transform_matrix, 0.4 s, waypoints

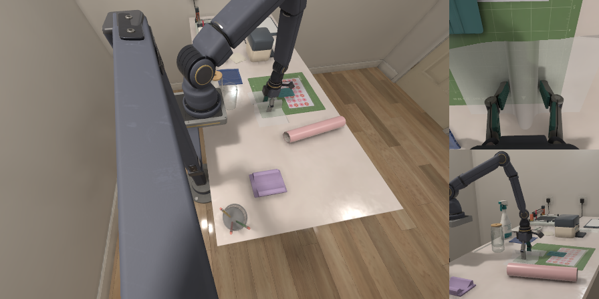R 456 161 14, 0 0 -100, 2 -100 0, 59. Camera 121 -397 637, 8 46 -89, 99 -17 0
matrix: 1.000 0.016 0.003 0.456 0.016 -1.000 0.000 0.161 0.003 0.000 -1.000 0.014; gripper: 0.059

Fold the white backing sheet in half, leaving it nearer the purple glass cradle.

matrix: 1.000 0.010 0.003 0.456 0.010 -1.000 -0.002 0.161 0.003 0.002 -1.000 0.016; gripper: 0.039
